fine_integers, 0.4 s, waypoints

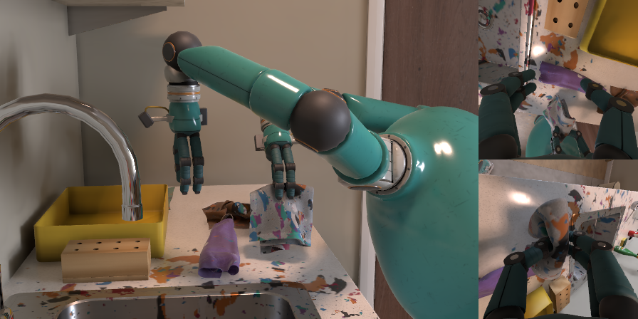R 196 360 126, -43 41 -81, -57 57 59, 5, tips 0 -11 144, 12 12 146, -12 11 146. L 296 536 173, 1 0 -100, 83 -56 1, 70, tips 0 44 146, 12 -43 147, -12 -43 147. Base. Camera -451 1310 412, 61 -77 -18, -78 -62 -1
19563,36026,12558,10716,-25558,-8344,523,0,-1104,14366,1152,1173,14590,-1151,1084,14588,29552,53552,17298,27745,14635,67,6972,0,4396,14554,1151,-4283,14655,-1151,-4289,14672,0,0,0

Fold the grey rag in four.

19190,36444,12324,10907,-25479,-8451,0,0,99,13774,1151,-37,14074,-1151,48,14166,29502,53545,17292,27750,14634,66,7030,0,4419,14554,1152,-4328,14655,-1151,-4334,14672,-2,-1,-1
